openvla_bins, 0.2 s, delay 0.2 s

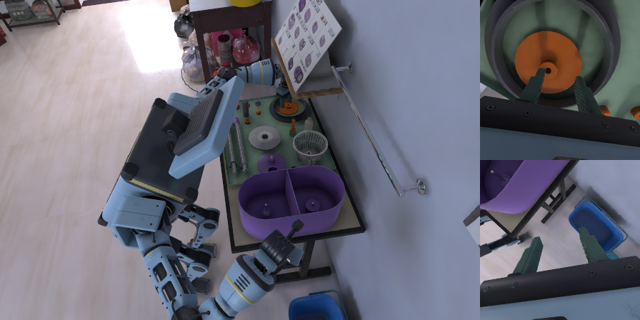R 147 295 1029, 23 32 92, 89 31 -34, 60. L 251 -310 1763, 6 65 76, -76 52 -38, 48. Base. Camera 1959, -7 -63 -77

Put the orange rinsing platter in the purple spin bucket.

128 128 128 128 128 128 139 129 127 128 127 129 128 111 128 128 128
